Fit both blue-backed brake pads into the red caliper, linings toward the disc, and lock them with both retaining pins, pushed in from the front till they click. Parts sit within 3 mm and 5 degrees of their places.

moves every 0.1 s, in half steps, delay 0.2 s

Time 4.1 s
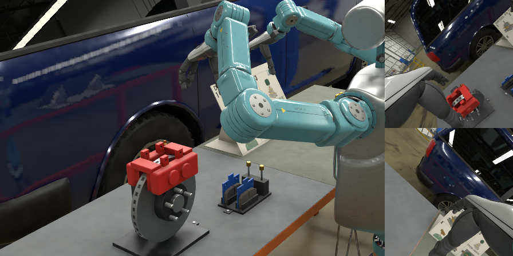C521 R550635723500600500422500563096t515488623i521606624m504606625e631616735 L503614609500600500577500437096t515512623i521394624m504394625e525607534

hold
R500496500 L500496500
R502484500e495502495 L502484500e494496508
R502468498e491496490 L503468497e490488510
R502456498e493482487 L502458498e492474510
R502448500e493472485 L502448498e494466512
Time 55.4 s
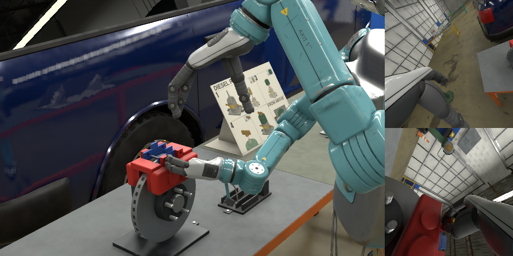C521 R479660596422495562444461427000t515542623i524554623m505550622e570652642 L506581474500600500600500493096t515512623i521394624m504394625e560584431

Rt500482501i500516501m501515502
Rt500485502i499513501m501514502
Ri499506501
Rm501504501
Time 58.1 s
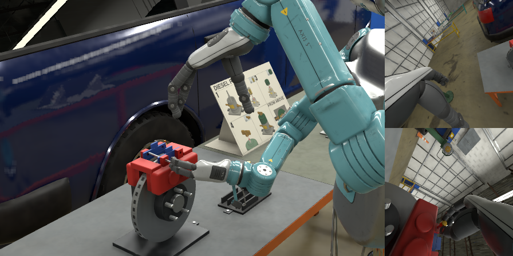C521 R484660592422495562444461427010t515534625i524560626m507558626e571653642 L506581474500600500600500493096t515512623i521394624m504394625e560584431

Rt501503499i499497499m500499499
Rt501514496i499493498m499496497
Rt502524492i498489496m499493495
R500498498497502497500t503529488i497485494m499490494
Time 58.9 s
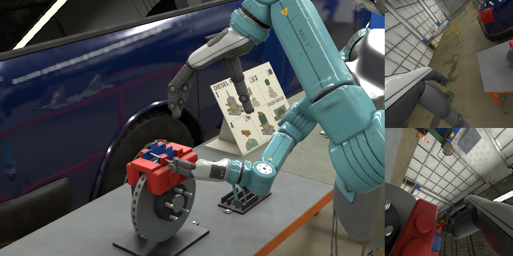C521 R484660592422499563442461428000t513541623i524562626m506549622e571653641 L506581474500600500600500493096t515512623i521394624m504394625e560584431

hold
R497500503
R495500505
R495500505
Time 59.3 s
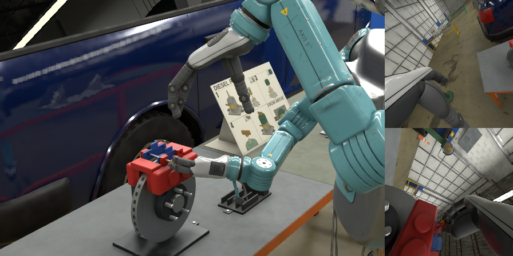C521 R483660592422503563441461429000t513541623i525562626m505549622e571653642 L506581474500600500600500493096t515512623i521394624m504394625e560584431

R495500503
hold
Rt506522491i496481493
hold
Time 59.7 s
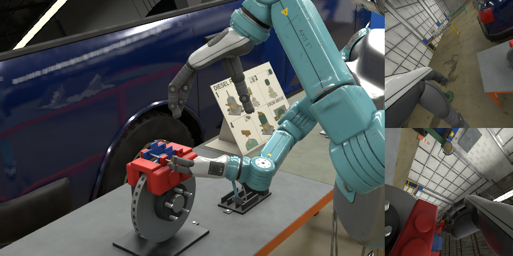C521 R483660593422503563441461429000t513541623i525561626m505549622e571653642 L506580474500600500600500493096t515512623i521394624m504394625e560584431

hold
R500500502
R502500500
R504500501502496500500
R507500503502490502500
R507502503500488502500t507523490i496480492m500493496
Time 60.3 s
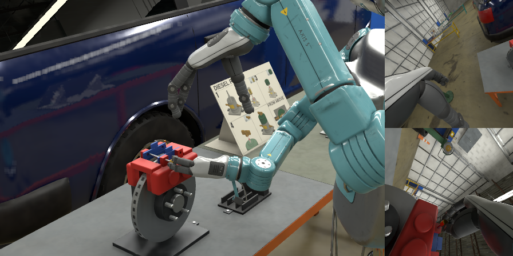C521 R483660593422503562442461429000t513541624i525561626m505549622e571653642 L506581474500600500600500493096t515512623i521394624m504394625e560584431

R507502503500488502500
hold
R502500498500496500500
R502500498
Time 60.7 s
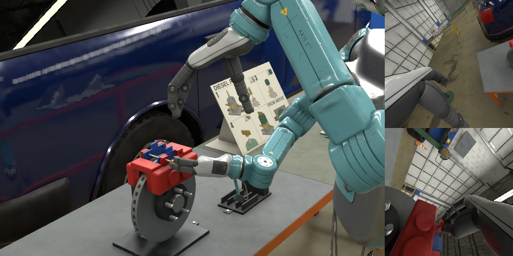C521 R484660593417501556448461424000t514540624i525561626m507548622e572651647 L506581474500600500600500493096t515512623i521394624m504394625e560584431

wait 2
R500500500
R496500501
R493500506
R488500511
